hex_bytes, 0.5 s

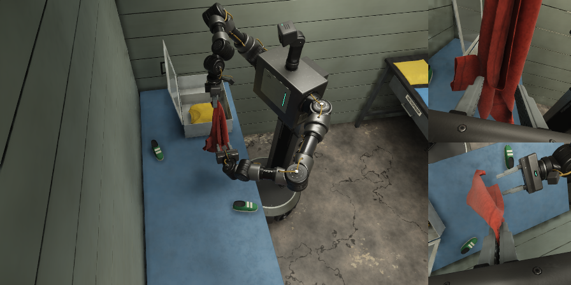R 7 1149 1100, 2 97 -25, 7 -25 -96, 3. L 52 1380 1021, -18 31 93, 98 0 19, 48. Base. Camera 1772, 0 80 60, 100 0 0

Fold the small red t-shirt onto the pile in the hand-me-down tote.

800800800800800800F2C7F48028F67F680280690C800800800
